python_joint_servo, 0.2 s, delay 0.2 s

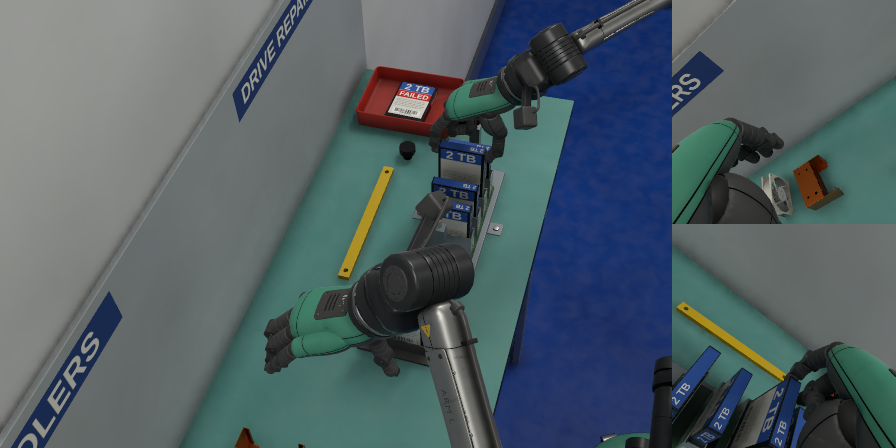R joints -49 105 63 128 66 -66 60, 486 -245 140, 4 0 -100, 100 -2 4, 40, tips 16 13 120, 16 92 125, 6 45 63, -10 43 56, -22 42 51. L joints 93 53 -51 110 68 -99 46, 523 211 272, 0 0 -100, -100 0 0, 96, tips 15 12 123, 21 -106 124, 4 -106 125, -13 -107 122, -28 -104 102. Torso joints 222. Camera 304 638 1044, 27 -59 -76, -94 -32 -9
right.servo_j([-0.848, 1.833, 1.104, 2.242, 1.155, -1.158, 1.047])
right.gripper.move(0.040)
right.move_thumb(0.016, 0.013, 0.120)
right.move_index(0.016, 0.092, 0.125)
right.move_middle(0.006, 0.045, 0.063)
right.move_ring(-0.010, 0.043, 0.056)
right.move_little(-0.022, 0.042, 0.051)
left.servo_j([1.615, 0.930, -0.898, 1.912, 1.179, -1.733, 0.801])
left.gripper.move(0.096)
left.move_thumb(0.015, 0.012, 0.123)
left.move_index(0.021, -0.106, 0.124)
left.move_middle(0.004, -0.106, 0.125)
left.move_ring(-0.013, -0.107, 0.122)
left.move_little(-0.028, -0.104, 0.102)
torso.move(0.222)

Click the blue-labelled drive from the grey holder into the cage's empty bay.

right.servo_j([-0.854, 1.833, 1.097, 2.244, 1.141, -1.150, 1.054])
right.gripper.move(0.025)
right.move_thumb(0.016, 0.035, 0.114)
right.move_index(0.018, 0.053, 0.119)
right.move_middle(0.006, 0.045, 0.064)
right.move_ring(-0.011, 0.043, 0.056)
